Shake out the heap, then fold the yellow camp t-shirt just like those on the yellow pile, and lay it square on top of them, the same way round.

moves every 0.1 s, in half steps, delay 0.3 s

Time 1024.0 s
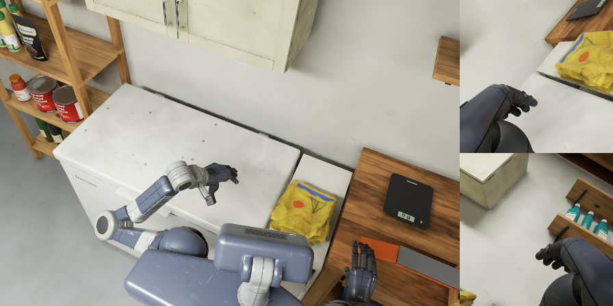C550 R611763361519537591508407537093t515493624i521601626m504601625r487601621l473599605e532791314 L510755417515598511422518440094t515507624i521399626m504399625r487399621l472400605e425760385

done
